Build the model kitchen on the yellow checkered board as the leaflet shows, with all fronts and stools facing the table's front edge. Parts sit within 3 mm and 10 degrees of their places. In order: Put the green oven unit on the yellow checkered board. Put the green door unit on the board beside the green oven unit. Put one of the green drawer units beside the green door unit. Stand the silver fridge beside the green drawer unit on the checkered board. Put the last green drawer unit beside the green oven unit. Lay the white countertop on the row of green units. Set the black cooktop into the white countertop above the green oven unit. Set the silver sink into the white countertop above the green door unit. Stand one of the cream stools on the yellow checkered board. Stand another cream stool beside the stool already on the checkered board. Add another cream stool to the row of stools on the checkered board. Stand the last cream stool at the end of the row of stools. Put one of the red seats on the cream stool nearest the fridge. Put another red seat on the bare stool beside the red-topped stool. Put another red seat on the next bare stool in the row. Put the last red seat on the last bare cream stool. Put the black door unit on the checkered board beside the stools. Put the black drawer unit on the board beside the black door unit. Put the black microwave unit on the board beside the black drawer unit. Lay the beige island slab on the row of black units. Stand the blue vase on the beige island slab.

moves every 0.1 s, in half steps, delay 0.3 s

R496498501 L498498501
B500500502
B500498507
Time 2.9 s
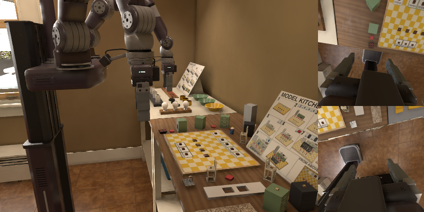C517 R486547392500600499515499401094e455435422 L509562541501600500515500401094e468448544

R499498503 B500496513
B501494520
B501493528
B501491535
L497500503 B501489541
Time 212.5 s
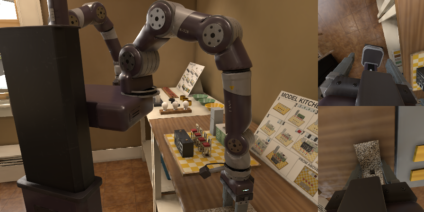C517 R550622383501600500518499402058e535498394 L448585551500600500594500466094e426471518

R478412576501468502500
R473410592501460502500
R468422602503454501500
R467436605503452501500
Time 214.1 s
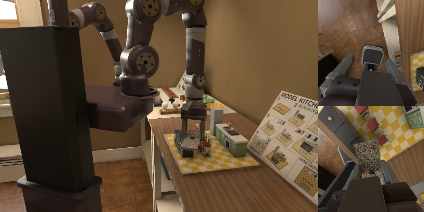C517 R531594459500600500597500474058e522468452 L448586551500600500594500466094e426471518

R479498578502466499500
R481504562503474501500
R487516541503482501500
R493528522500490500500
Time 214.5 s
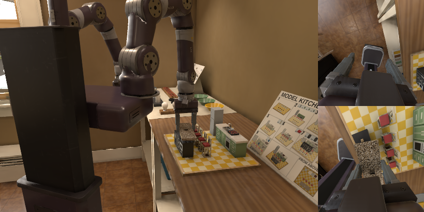C517 R525594480501600500600499506058e514469467 L448586551500600500594500466094e426471518

R497528510
R499518503
R497506499502500499500
R497500499
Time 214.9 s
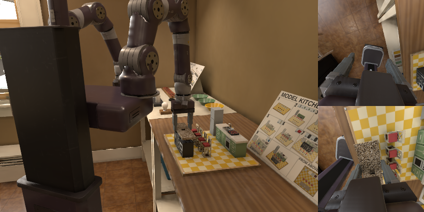C517 R524598488501600500599499517058e512472474 L448586551500600500594500466094e426471518

hold
hold
hold
R499500498
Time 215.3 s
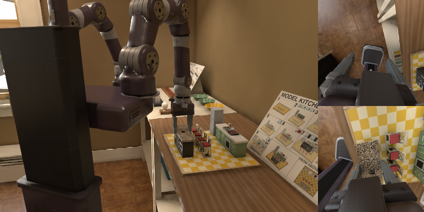C517 R523600488501600501599499517058e513475475 L448585551500600500594500466094e426471518

R499504498
R497506499
R497506499
R497506499
R499506498
R499504498
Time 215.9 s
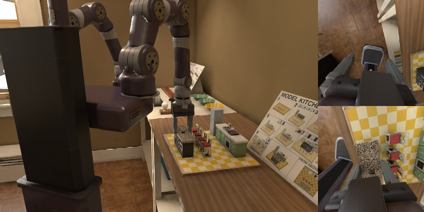C517 R523601488501600501599499517058e514476476 L448586551500600500594500466094e426471518

hold
hold
R497498499500500500512
hold
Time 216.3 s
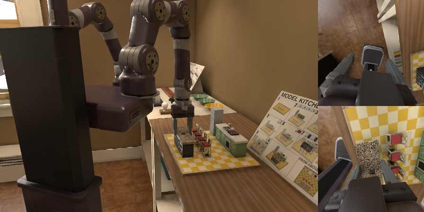C517 R523603488501600501599499517058e514477476 L448585551500600500594500466094e426471518

R499496498
hold
hold
hold
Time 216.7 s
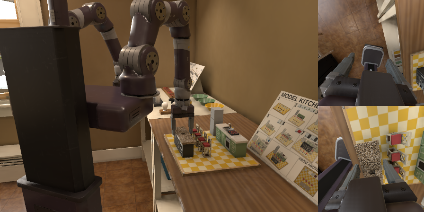C517 R523603488500600501599499517070e514477476 L448586551500600500594500466094e426471518

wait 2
R497490499
R499478498
R499464498
R499456498
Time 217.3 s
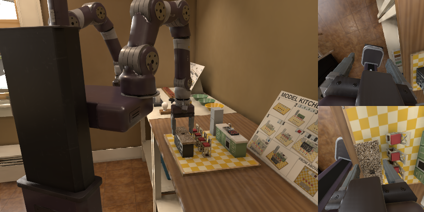C517 R523602488500600501599499517070e514477476 L448586551500600500594500466094e426471518

R497464497
R497480499
R498492501
hold
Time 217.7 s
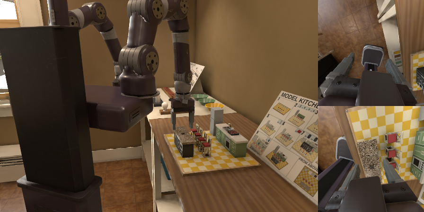C517 R524595488501600501599499517070e512471473 L448586551500600500594500466094e426471518

R499498498
hold
hold
hold
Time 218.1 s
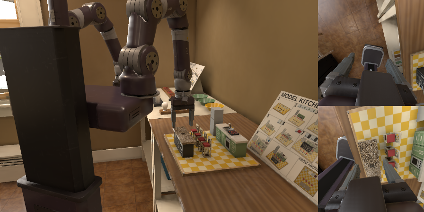C517 R523593488501600501599499517070e511469472 L448586551500600500594500466094e426471518

B503502500
B511506500
B522512500
B533519500
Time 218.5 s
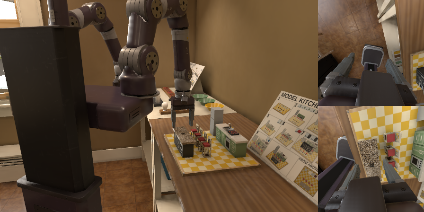C517 R523593488501600501599499517070e511469472 L448585551500600500594500466094e426471518

B543525501
B550529501
B555532501
B556532501
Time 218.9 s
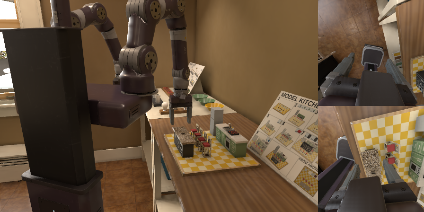C517 R522593499500600501599499517070e509469482 L446585562500600501594500466094e425471527

B554531500
B550529500
B543525501
B534519501
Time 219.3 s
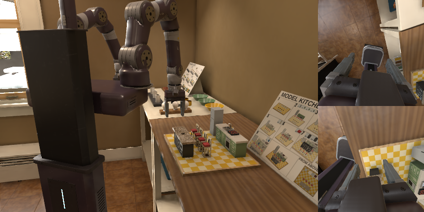C517 R517593527501600501599499517070e505469507 L441586590500600500594500466094e420471552

B523513500
B511506500
hold
hold
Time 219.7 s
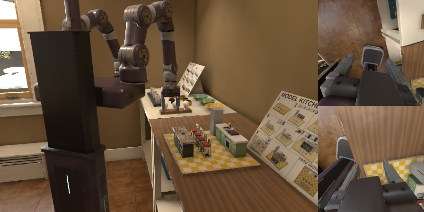C517 R513593546501600500598499517070e501469528 L437586609500600500594500466094e416470573

hold
hold
hold
hold
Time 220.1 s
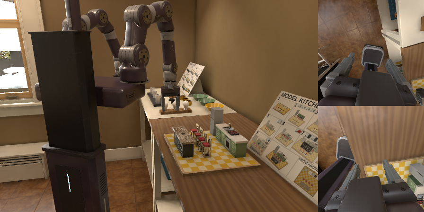C517 R513593547501600501598499517070e501469531 L437585609500600501594500466094e416470576

hold
hold
R511496496500498500464
R528492494
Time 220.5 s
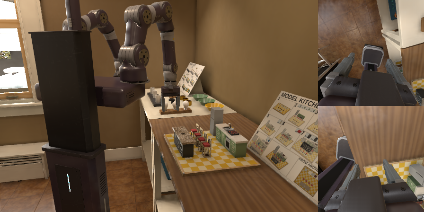C517 R513593548501600501598499517070e501469531 L437586611500600500594500466094e416471577

R555486489500496500500
R581480484500494500500
R603472479500492500500
R617464476499490498500
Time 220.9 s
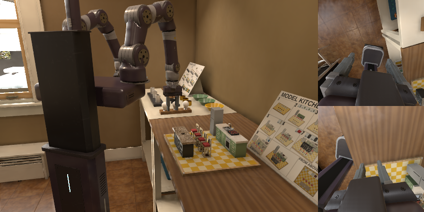C517 R518592546500600501598500518034e502469530 L437586610500600500594500466094e416471577

R621460476499490498500
R623460476499490498500
R623464476499490498500
R623470476499490498500
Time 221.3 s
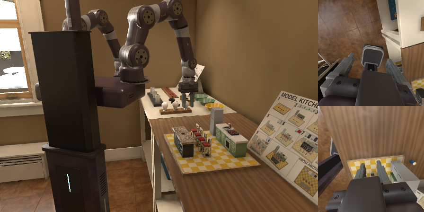C517 R540586542500600501597500525034e512467523 L437585610500600500594500466094e416471577

R623476476499490498500
R623484476499490496500
R613492477499492496500
R601498479499492498500
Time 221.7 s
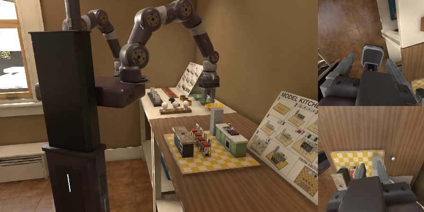C517 R566579536499600501595500532034e522469517 L437586610500600500594500466094e416471577

R579516483499494498500
R557538488499496496500
R532564493
R512580498501498497500
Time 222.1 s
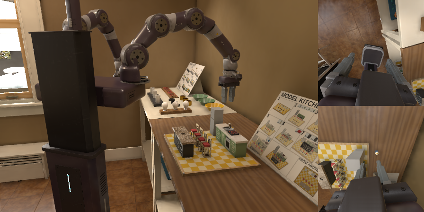C517 R589578531499600501593500538034e534479514 L437585610500600500594500466094e416471577

R502586499
R497584499
R497574499
R497562499
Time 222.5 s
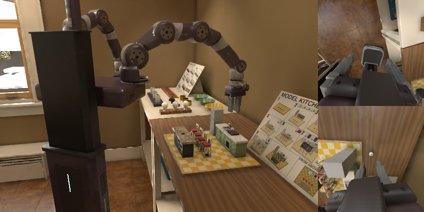C517 R595593530500600500592500539034e541492514 L437586610500600500594500466094e416471577

R496542499
R496524499
R497510499
hold
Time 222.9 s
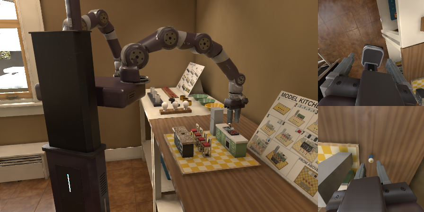C517 R595608530500600500592500539034e544505514 L437585610500600500594500466094e416470577

hold
hold
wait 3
R496496499
hold
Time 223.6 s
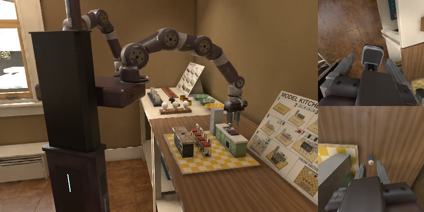C517 R595610530501600500592499539034e544507514 L437586610500600500594500466094e416471577

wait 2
R498506501500496500500
R498516501500492500500
R498524501499492498500
R498524501
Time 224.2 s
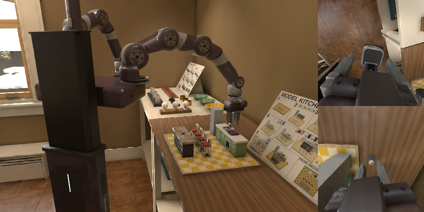C517 R595610530501600500592499539034e544507515 L437586610500600500594500466094e416471577

R497524499500500500500
R497518499
R497512499
R497506499
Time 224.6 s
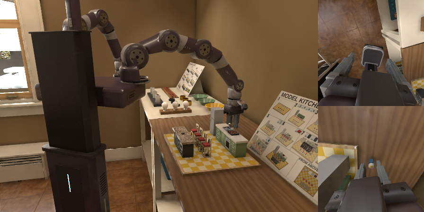C517 R595615530501600500590499543034e544511515 L437586610500600500594500466094e416471577

hold
hold
R497496499500500500474
hold
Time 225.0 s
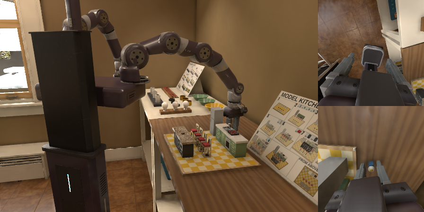C517 R595619530500600500590500543034e545515515 L437585610500600500594500466094e416471577

R497498499
hold
hold
hold
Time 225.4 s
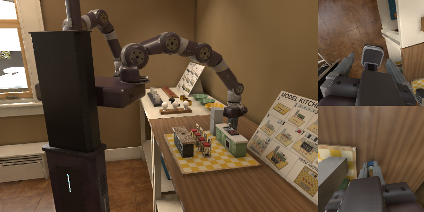C517 R595619530500600500590500543017e545515515 L437586610500600500594500466094e416471577

R497482499
R497464499
R497438499
R497416499
R497402499500500500500
R495398498
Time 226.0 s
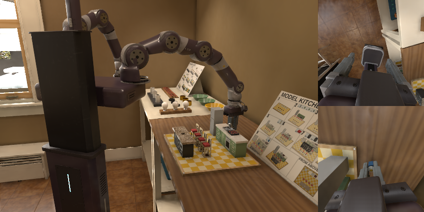C517 R595615530501600500590499543016e544512515 L437586610500600500594500466094e416471577

R486398490
R474398481499502503500
R449406465499506503500
R424416448499510503500
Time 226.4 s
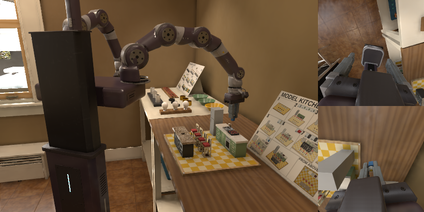C517 R595597530502600500590498543016e542496514 L437586610500600500594500466094e416471577

R407440433499510503500
R396466427499512503500
R391486424499512503500
R393496425499512503500
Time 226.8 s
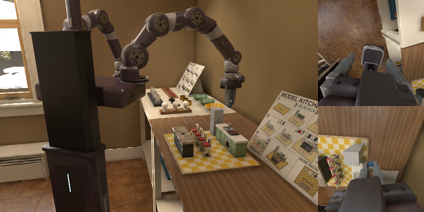C517 R585578524502600500592498539016e532476509 L437586610500600500594500466094e416471577

R392500423499512503500
R391502424499512503500
R389514425499512503500
R391530426497512503500
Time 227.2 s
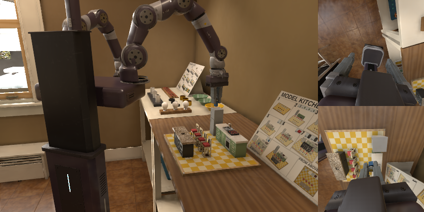C517 R564574509502600500595498532016e519462501 L437585610500600500594500466094e416471577

R401554429497512503500
R410572438498512501500
R428572451498508501500
R447560464498506501500
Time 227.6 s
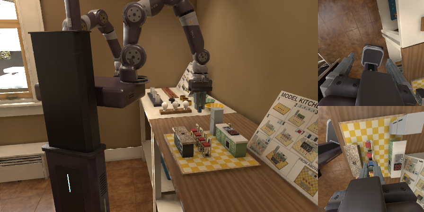C517 R541577494501600500597499523016e510458493 L437585610500600500594500466094e416471577

R467542478
R484524491
R494508496
R497502499
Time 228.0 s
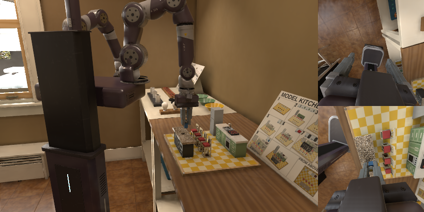C517 R526592483500600499599500517016e514466486 L437585610500600500594500466094e416471577

hold
hold
hold
hold
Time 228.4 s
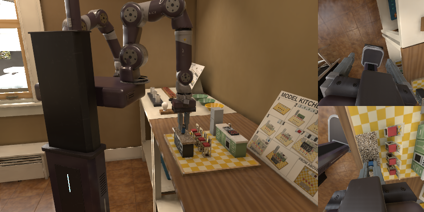C517 R524595482500600499599500516016e513469485 L437585610500600500594500466094e416471577

R497502499
R497504499
R499506498
R499506498501502497500
R497506499
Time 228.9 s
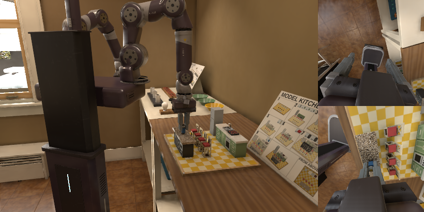C517 R525596482500600499599500516016e513470485 L437585610500600500594500466094e416471577

R497504499
R497506499
R497504499
R497502499
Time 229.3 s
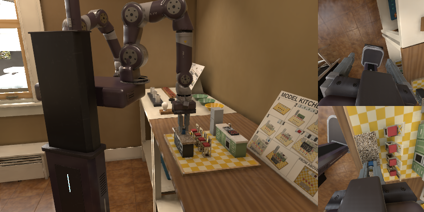C517 R525597482501600499599499516016e514471484 L437585610500600500594500466094e416471577

hold
hold
R497500499500500500514
R497498499
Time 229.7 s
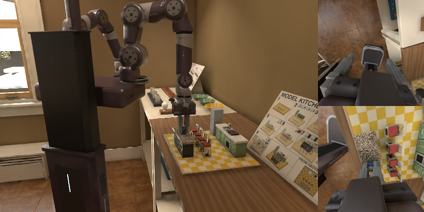C517 R525598482501600499599499516016e514472484 L437585610500600500594500466094e416471577

hold
R500496500
hold
hold
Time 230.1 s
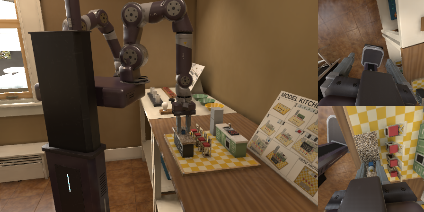C517 R524598482501600499599500516030e514472484 L437586610500600500594500466094e416471577

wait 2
R497488499500500500540
R497472499500500500540
R495450498500498500540
R493430492500500500534
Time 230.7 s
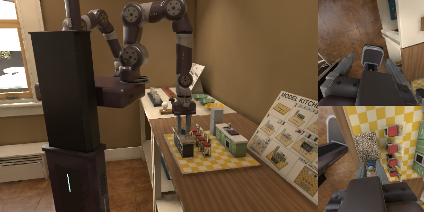C517 R525598482501600499599499516030e514472484 L437585610500600500594500466094e416471577

R484418480
R476418468
R464426453
R457440443e421454481
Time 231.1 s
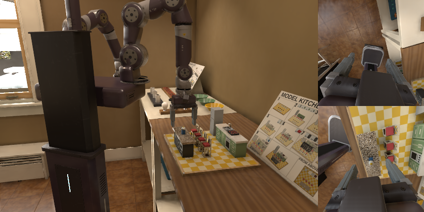C517 R524588482501600499599499516094e512462484 L437586610500600500594500466094e416471577

R459462443e438476481
R466482451501498502500
R475494466
R486498477500500500500
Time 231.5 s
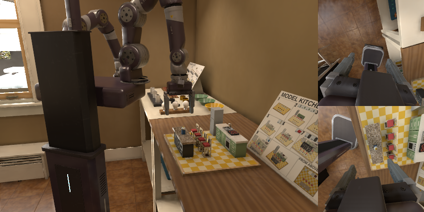C517 R518573473501600499599499516094e498449481 L437585610500600500594500466094e416471577

R492498488
hold
hold
hold
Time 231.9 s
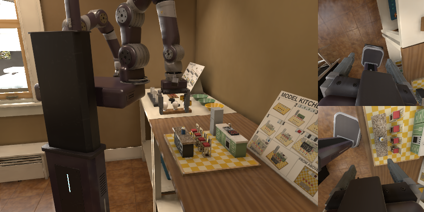C517 R512571465501600500599499516094e493448478 L437585610500600500594500466094e416471577

hold
hold
R499500498
hold
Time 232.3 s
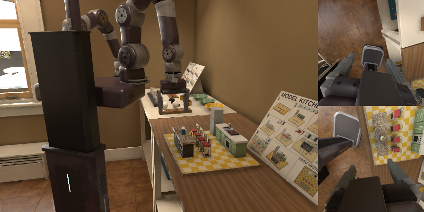C517 R512571465501600500599499516094e492448478 L437585610500600500594500466094e416471577

R500500500
hold
hold
hold
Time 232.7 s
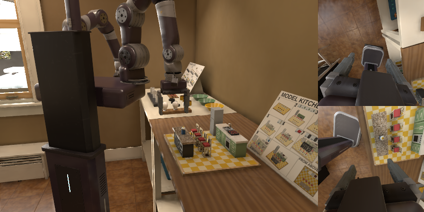C517 R512571465501600500599499516094e493448478 L437585610500600500594500466094e416471577

hold
hold
hold
hold
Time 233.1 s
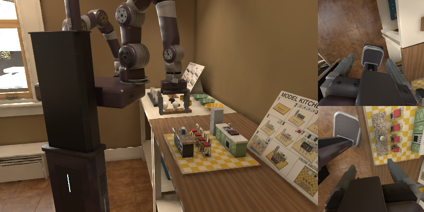C517 R512571465501600500599499516094e493448478 L437585610500600500594500466094e416471577

hold
hold
hold
hold
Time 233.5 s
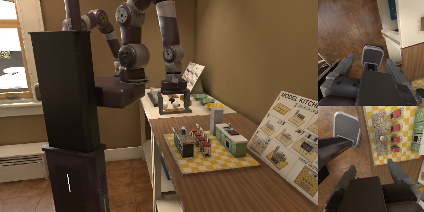C517 R512571465501600500599499516094e493448478 L437585610500600500594500466094e416471577

done
